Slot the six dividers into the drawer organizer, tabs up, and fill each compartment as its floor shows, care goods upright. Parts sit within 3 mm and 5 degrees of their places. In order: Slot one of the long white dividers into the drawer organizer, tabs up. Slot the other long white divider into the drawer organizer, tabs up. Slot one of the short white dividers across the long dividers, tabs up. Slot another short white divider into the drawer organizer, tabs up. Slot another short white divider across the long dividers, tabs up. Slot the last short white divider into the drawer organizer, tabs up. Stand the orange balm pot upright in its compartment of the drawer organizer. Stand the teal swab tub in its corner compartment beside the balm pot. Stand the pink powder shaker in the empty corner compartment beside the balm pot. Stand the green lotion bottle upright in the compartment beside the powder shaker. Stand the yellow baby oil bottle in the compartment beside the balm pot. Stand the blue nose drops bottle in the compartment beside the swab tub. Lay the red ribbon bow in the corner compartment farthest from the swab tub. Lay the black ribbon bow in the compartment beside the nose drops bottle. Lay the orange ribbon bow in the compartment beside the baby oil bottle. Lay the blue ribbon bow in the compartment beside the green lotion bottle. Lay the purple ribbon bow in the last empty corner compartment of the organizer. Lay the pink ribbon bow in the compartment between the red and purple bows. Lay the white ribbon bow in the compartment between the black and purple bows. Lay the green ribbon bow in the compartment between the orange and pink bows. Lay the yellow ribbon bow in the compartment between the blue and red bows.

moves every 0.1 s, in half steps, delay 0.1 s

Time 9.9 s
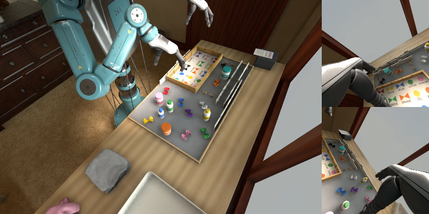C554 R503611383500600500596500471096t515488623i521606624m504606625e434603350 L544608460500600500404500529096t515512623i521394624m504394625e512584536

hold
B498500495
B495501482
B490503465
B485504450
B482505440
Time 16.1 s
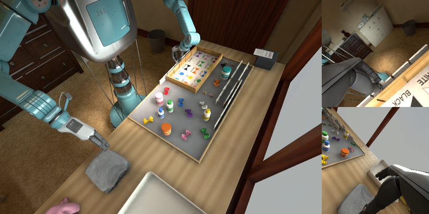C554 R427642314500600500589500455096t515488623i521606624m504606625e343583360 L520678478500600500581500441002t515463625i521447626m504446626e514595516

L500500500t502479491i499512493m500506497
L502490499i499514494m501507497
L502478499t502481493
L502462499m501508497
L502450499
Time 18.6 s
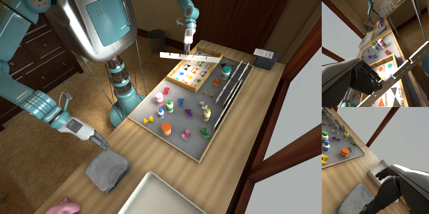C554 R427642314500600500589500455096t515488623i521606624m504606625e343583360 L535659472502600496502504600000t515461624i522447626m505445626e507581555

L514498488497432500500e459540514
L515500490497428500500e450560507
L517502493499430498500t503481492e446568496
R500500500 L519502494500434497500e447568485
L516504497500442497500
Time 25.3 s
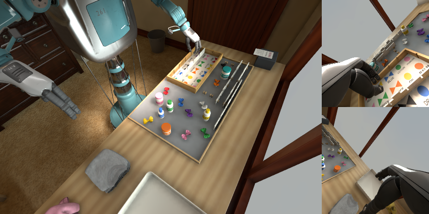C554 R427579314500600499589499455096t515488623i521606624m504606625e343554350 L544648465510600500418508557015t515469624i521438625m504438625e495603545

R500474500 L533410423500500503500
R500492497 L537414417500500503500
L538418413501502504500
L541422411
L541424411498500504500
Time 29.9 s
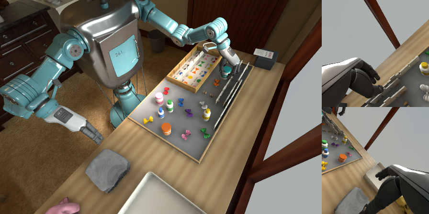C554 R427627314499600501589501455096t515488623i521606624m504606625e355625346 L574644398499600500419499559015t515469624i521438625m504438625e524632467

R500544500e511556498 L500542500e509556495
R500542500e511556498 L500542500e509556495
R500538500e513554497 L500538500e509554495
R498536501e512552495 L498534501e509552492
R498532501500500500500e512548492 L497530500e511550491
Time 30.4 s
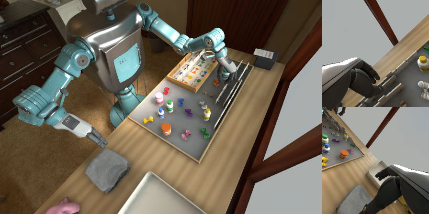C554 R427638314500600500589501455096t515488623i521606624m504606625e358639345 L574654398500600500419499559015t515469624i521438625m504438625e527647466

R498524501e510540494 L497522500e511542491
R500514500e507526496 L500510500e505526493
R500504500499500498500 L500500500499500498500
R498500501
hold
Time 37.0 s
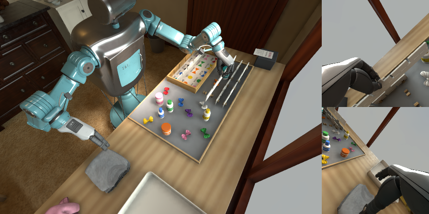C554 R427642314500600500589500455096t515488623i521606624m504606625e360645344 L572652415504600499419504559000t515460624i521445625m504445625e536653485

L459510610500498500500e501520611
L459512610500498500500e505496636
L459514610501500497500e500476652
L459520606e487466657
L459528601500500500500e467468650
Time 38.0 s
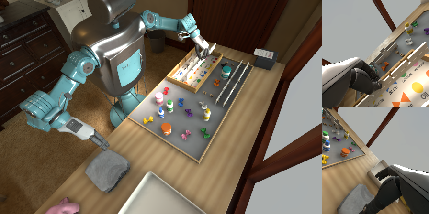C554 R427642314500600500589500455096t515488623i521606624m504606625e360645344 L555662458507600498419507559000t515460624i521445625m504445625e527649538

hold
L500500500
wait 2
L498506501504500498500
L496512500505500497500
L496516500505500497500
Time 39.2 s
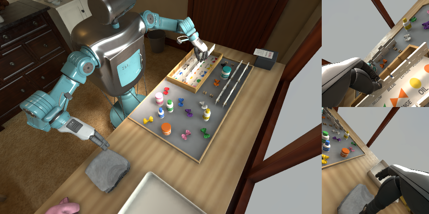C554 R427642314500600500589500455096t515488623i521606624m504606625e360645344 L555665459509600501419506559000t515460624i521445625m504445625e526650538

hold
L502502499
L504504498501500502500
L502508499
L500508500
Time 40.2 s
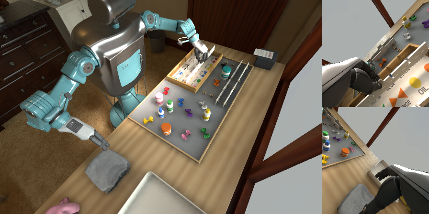C554 R427642314500600500589500455096t515488623i521606624m504606625e360645344 L555667459508600502419505559000t515460624i521445625m504445625e526651539

L501502497
L502502495
L500504496
L500506500498500501500
L501508502496500502500
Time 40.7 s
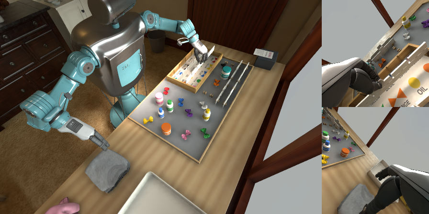C554 R427642314500600500589500455096t515488623i521606624m504606625e360645344 L555668458507600501419505559000t516460624i521445625m504445625e526651539

L501508502
L501508502498500501500
L501508502
L501506502
hold
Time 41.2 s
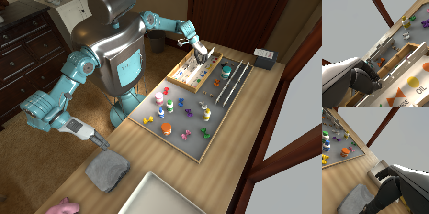C554 R427642314500600500589500455096t515488623i521606624m504606625e360645344 L555670458506600500419505559000t516460624i521445625m504445625e524652540

hold
hold
L500506500
L500512500
L500518500
L500520500
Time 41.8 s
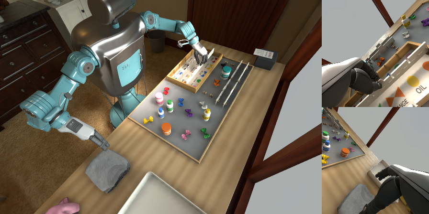C554 R427642314500600500589500455096t515488623i521606624m504606625e360645344 L555673459506600500419505559000t516460624i521445625m504445625e523652541

L500520500
L500520500
L500518500
L500514500
hold
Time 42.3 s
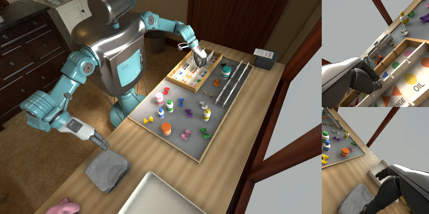C554 R427642314500600500589500455096t515488623i521606624m504606625e360645344 L555677459507600500419505559000t516460624i521445625m504445625e521654542

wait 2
Lt501490497i499506498m500504498
L500500500t500501500i500501500m500501500
Li500499500m500499500
Lt500501500i500498500m500498500
L500500500t500501500i500498500m500497500
L500496500t500502500i500497500m500497500
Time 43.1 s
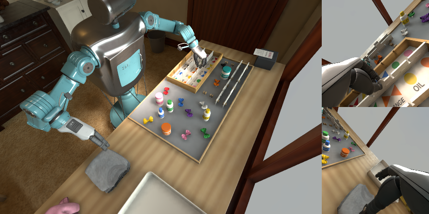C554 R427642314500600500589500455096t515488623i521606624m504606625e360645344 L555677459506600500419505559004t515462624i521443625m504443625e522654542

L500480500t500507500i500495500m500495500
L506464499t500506500
L539460497
L576462493499500503500
L602468491500500504500
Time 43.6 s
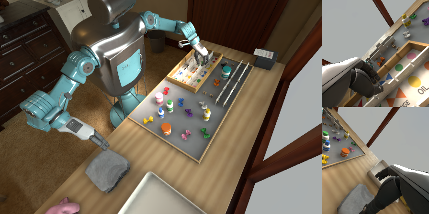C554 R427642314500600500589500455096t515488623i521606624m504606625e360645344 L560671458506600500419505559015t515468624i521438625m504438625e526651538

L614474489500500504500
L619480488
L620482490499500503500
L620482490
L619484488501500502500
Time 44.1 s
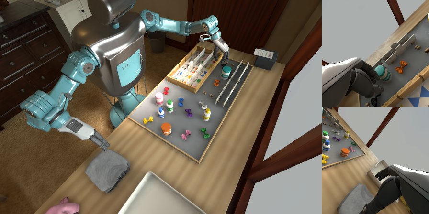C554 R427642314500600500589500455096t515488623i521606624m504606625e360645344 L590664455501600500419501559016t515468624i521438625m504438625e536648522

L614490489501500502500
L603496490
L576506493500500500500
L548512497
L524510498
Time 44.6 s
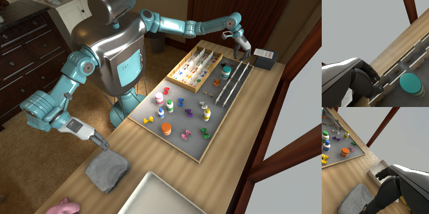C554 R427642314500600500589500455096t515488623i521606624m504606625e360645344 L615663453499600500420499559016t515468624i521438625m504438625e542640506

L509504500
hold
hold
hold
Le501492506
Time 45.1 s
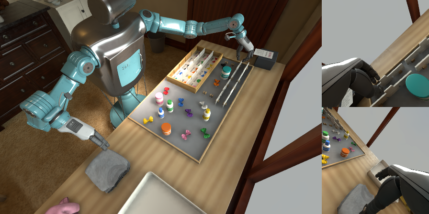C554 R427642314500600500589500455096t515488623i521606624m504606625e360645344 L617664453500600500419500559016t515468624i521438625m504438625e543640505

Le502482517
Le504472525
Le505470527
Le505468522
Le504468520
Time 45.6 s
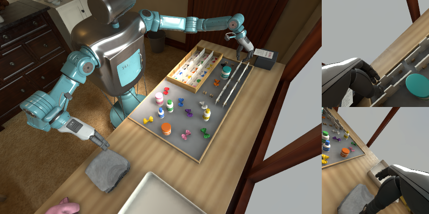C554 R427642314500600500589500455096t515488623i521606624m504606625e360645344 L617664453500600500419499559016t515468624i521438625m504438625e544633511

Le503468519
Le504468516
Le502468512
Le501468511
Le502468508
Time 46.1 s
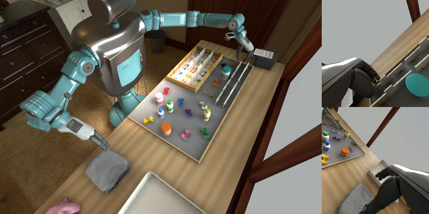C554 R427642314500600500589500455096t515488623i521606624m504606625e360645344 L617664453500600500419500559016t515468624i521438625m504438625e544625515

Le501474506
hold
L500500500
hold
hold
L499518498
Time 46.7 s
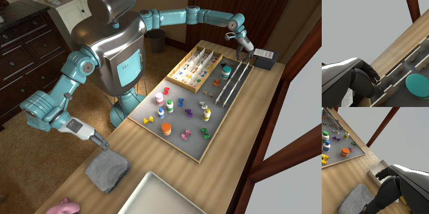C554 R427642314500600500589500455096t515488623i521606624m504606625e360645344 L617664453500600500419500559016t515468624i521438625m504438625e544622515

L499540498
L498556496
L499562498500498500500
L499552498
L500536500
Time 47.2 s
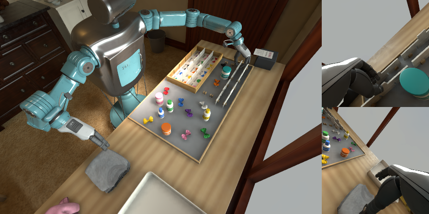C554 R427642314500600500589500455096t515488623i521606624m504606625e360645344 L617677452499600500419499559016t515468624i521438625m504438625e544627515

L500516500
hold
L500500500
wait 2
Lt500494500i500505500m500505500
hold
Lt500494500i500505500m500505500
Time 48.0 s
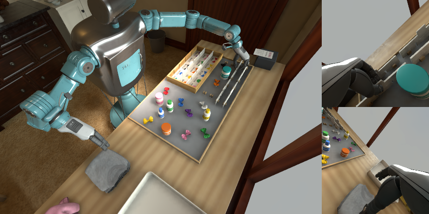C554 R427642314500600500589500455096t515488623i521606624m504606625e360645344 L617679452500600500419500559008t515465625i521441626m504441625e544628515

Lt500495500i500505500m500505500
Lt500495500i500505500m500505500
Lt499500500i500506500m500505500
Lt500495498i500503499m500501499
Lt501488496i499505497m500502498
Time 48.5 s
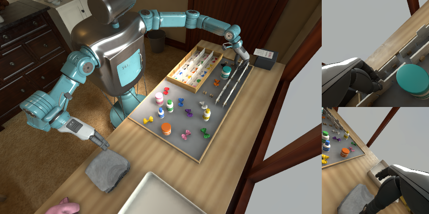C554 R427642314500600500589500455096t515488623i521606624m504606625e360645344 L617679452500600500419500559002t515463625i521447626m504446626e544628515

Lt502482493i499508496m500503498
Li499509496m500504498
L500490500t502484494i499511496m500506498
L500474500
L500448500m501506497
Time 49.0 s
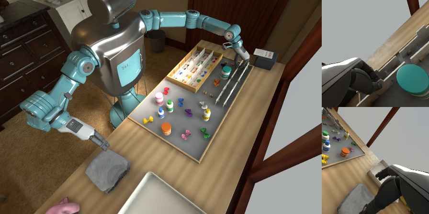C554 R427642314500600500589500455096t515488623i521606624m504606625e360645344 L617677452500600500419500559000t515460624i520446626m504445626e544627515

L500422500e504464503
L496408505500506500500
L484408513500514500500
L463434529499534498500
L438468549499558498500
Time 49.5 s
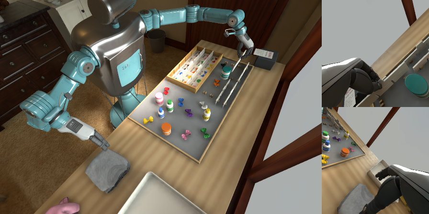C554 R427642314500600500589500455096t515488623i521606624m504606625e360645344 L613656455501600500427501568000t515460624i520446626m505445625e543619520

L420498563501572497500
L413508567498578496500
L412512568496580497500
L413512570497580499500
L414514569497580499500
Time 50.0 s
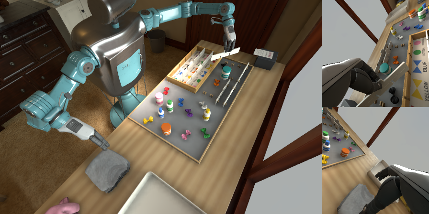C554 R427642314500600500589500455096t515488623i521606624m504606625e360645344 L591657472503600497486503599000t515460624i520446626m505445625e534621540

L413516567497580499500
L415518566496580500500
L420520563496576502500
L435522553496562502500
L454524536498542501500
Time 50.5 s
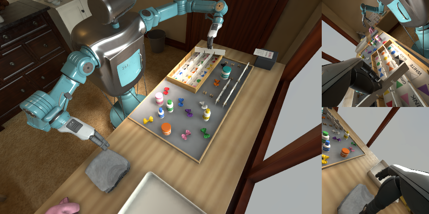C554 R427642314500600500589500455096t515488623i521606624m504606625e360645344 L571661488502600492550506586000t515460624i520446626m505445625e527620549

L475520520501524502500
L490510507501510502500
L498504501
hold
hold
hold
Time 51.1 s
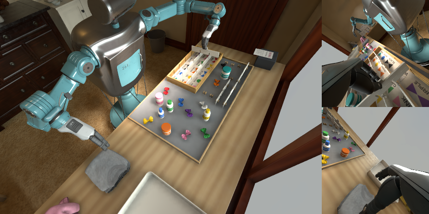C554 R427642314500600500589500455096t515488623i521606624m504606625e360645344 L568664491500600492559507580000t515460624i520446626m505445625e526620550

L498502501500502500500
L496504502498504501500
L496506502499504503500
L498506501
L500504500500502500500
hold
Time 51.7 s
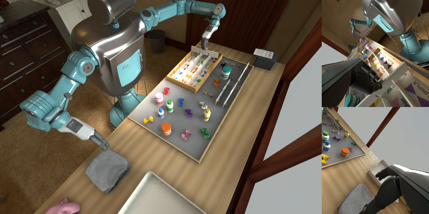C554 R427642314500600500589500455096t515488623i521606624m504606625e360645344 L567665491499600491561508579000t515460624i520446626m505445625e527621550

hold
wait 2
L501502497
L501504497499500498500
L500508500
L501508502
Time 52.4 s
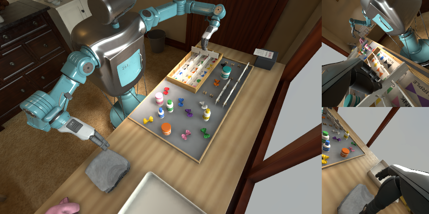C554 R427642314500600500589500455096t515488623i521606624m504606625e360645344 L567666491500600491561507579000t515460624i520446626m505445625e527621550

L498508501
L498508501
L498506501t501485495m500505498
L498504501501500502500
L500506500502500504500
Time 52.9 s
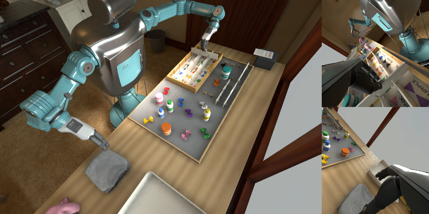C554 R427642314500600500589500455096t515488623i521606624m504606625e360645344 L567668491499600491561508579000t515460624i520446626m504445625e526621550

L502508499505500504500
L504510498505500504500e509500491
L504510498503500505500
L504506498
L502504499
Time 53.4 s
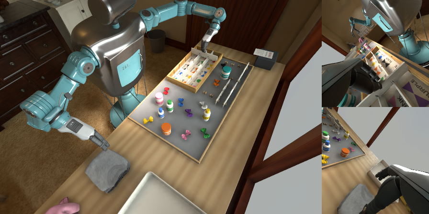C554 R427642314500600500589500455096t515488623i521606624m504606625e360645344 L567670491495600494561508579000t515460624i520446626m504445625e528622548

hold
hold
hold
L499508498
L499514498
L500518500
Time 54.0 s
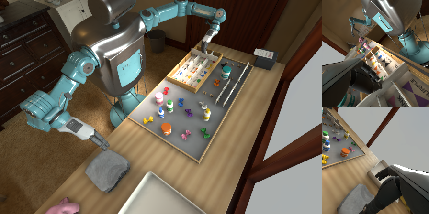C554 R427642314500600500589500455096t515488623i521606624m504606625e360645344 L567672491495600494561508579000t515460624i520446626m504445625e528622548

L500520500
L500522500
L500520500
L500516500
L500512500
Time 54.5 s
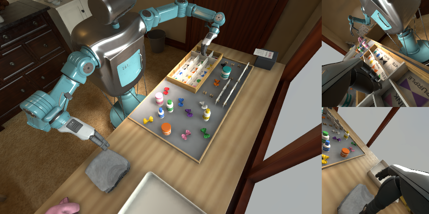C554 R427642314500600500589500455096t515488623i521606624m504606625e360645344 L567677491495600494561508579000t515460624i520446626m504445625e529623547

L500508500
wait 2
L500502500t500492498i500506498m500502499
Lt499500500i500501500m500501500
L500502500t500501500i500499500m500499500
L500500500t500501500i500498500m500498500
Lt500502500i500498500m500497500
L500496500t500502500i500497500m500497500
